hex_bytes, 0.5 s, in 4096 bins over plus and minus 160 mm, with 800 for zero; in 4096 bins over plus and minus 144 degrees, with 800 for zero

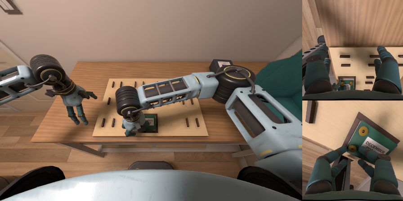R -65 480 172, 0 100 0, 87 0 49, 27, tips 18 -21 131, 19 22 131, -19 21 131, -19 -21 131. L -291 429 244, 0 100 0, 1 0 100, 112, tips 19 65 131, 19 -65 131, -19 -66 131, -19 65 131. Base. Head 0 56. Camera 539, 0 83 56, 100 0 0

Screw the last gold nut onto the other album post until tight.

8768D08087FE7FE4ABC38800800800800800800800800800800800800800800800800800800000800800800800800800800800800800800800800800800800800
